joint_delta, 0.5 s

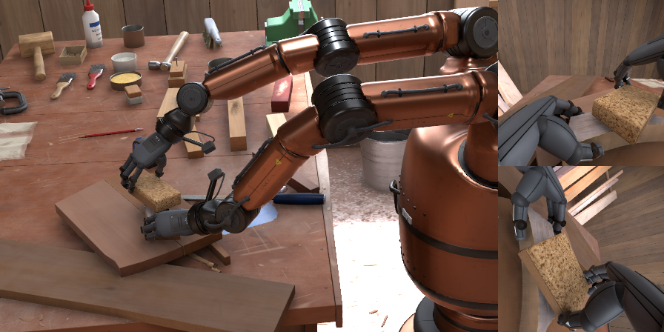R joints -24 88 -51 37 60 27 -63, 746 -5 112, 27 -22 -94, 76 65 7, 56, tips 12 7 105, 18 75 106, 3 76 105, -11 69 102. L joints 12 73 3 72 -44 -29 64, 704 96 70, 35 -73 -59, -93 -36 -11, 44, tips 13 -9 105, 17 -66 105, 3 -65 105, -11 -64 102. Torso joints 239. Camera 461 1541 985, 3 -88 -48, -100 -1 -6

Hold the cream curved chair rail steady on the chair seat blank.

R518511519483507498486485t502537491i499479499m500485498r500501500 L502502502497496504505485t503462489i499522495m500513497r500506499
